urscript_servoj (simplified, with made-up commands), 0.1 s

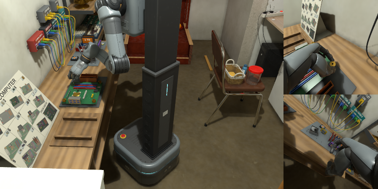R joints 57 81 -98 129 22 -26 56, 448 -149 154, 0 0 -100, 73 69 0, 16, tips 17 24 108, 26 69 109, 6 44 75, -13 40 66. L joints -38 19 -22 121 -37 -86 150, 299 363 69, 48 13 -87, 41 -90 10, 6, tips 16 -30 123, 25 -61 125, 6 -44 65, -13 -42 58. Torso joints 762. Base. Camera -920 917 872, 58 -55 -60, -69 -73 0
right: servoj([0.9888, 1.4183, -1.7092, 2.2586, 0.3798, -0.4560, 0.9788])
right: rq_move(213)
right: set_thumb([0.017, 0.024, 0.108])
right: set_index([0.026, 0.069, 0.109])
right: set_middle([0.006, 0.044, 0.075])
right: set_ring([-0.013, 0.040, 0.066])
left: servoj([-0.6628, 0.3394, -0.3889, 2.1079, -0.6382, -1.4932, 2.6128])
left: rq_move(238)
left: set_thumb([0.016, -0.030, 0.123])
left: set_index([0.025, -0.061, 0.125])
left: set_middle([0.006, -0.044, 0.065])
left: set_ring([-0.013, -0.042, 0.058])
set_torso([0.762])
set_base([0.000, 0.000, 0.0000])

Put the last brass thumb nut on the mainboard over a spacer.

right: servoj([0.9883, 1.4175, -1.7092, 2.2571, 0.3793, -0.4557, 0.9788])
right: rq_move(212)
right: set_thumb([0.017, 0.023, 0.107])
right: set_middle([0.006, 0.044, 0.074])
right: set_ring([-0.013, 0.041, 0.066])
left: servoj([-0.6856, 0.3462, -0.3826, 2.1174, -0.6366, -1.4844, 2.6219])
left: rq_move(255)
left: set_thumb([0.018, -0.035, 0.122])
left: set_index([0.025, -0.056, 0.123])
left: set_ring([-0.013, -0.041, 0.059])
set_base([0.000, 0.000, -0.0001])
